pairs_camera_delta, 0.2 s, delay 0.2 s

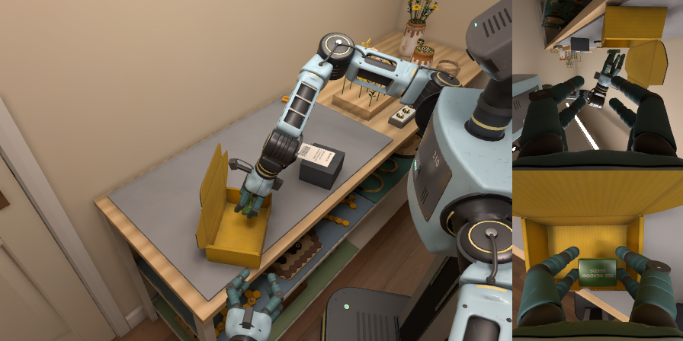R -25 86 977, -37 63 69, 18 -67 72, 48, tips 19 -32 131, 19 32 131, -19 35 131, -19 -35 131. L 3 232 739, 17 -54 82, -98 -13 13, 36, tips 19 26 131, 19 -26 131, -19 -26 131, -19 26 131. Base. Camera 846, 0 -73 -69

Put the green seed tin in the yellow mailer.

R: position x=-1 y=+7 z=+5 rotation rx=-0.2 ry=-0.1 rz=+0.0 grip=+1 thumb thumb_x=+0 thumb_y=+0 thumb_z=+0 index index_x=+0 index_y=+0 index_z=+1 middle middle_x=+0 middle_y=-26 middle_z=-6 ring ring_x=+0 ring_y=+25 ring_z=-6 | L: position x=+0 y=+0 z=+0 thumb thumb_x=+0 thumb_y=-1 thumb_z=+0 index index_x=+0 index_y=+0 index_z=+0 middle middle_x=+0 middle_y=+0 middle_z=+0 ring ring_x=+0 ring_y=+0 ring_z=+0 | base forward=+0 left=+0 turn_left=+0.0
